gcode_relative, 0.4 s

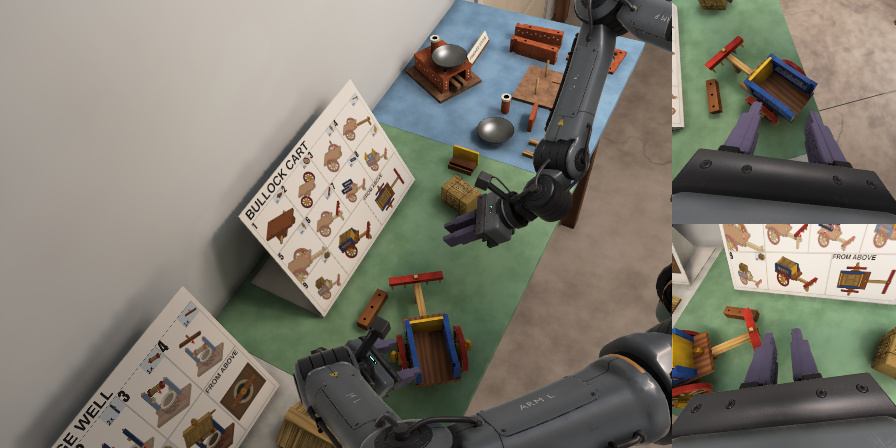R 461 -60 138, 74 28 -61, 35 -94 0, 21. L 418 248 177, -20 -67 -71, -91 39 -12, 54. Base. Camera 141 681 1234, 39 -48 -79, -85 -51 -12

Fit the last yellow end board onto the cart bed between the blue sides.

T1 G91 G1 X26.2 Y-92.9 Z-15.0 A0.3 B-0.5 C-6.2 S20.9
